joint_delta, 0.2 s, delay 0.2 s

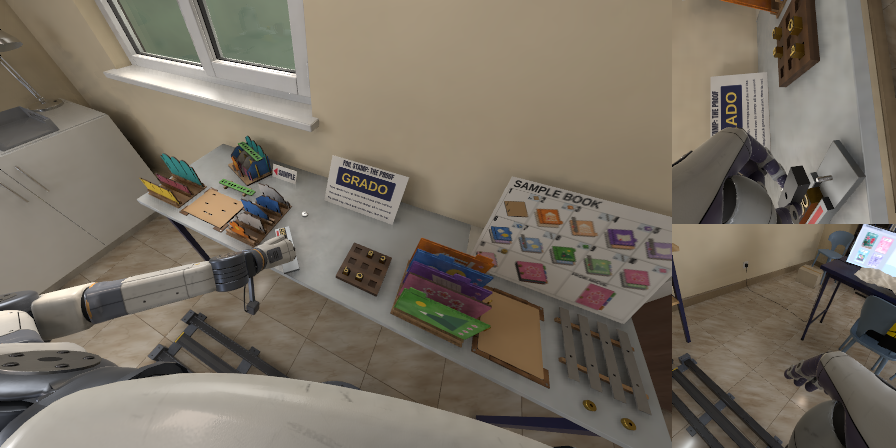R joints 13 133 -96 117 -105 44 10, -47 -681 955, 1 -38 -92, -100 -2 0, 96, tips 15 -12 123, 21 106 124, 4 106 125, -13 107 122, -28 104 102. L joints 18 65 -57 125 2 -39 7, 473 239 837, 60 30 -74, -47 88 -1, 6, tips 15 -32 124, 15 -62 125, 7 -45 63, -11 -43 56, -22 -42 51. Torso joints 720. Base. Head 10 50. Camera 126 13 1427, 63 11 -77, 17 -99 0

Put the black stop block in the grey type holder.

Rt500500500 L491454494458471506503494t501495499i501505499m500500500r500500500l500500500 B500500500 E499500
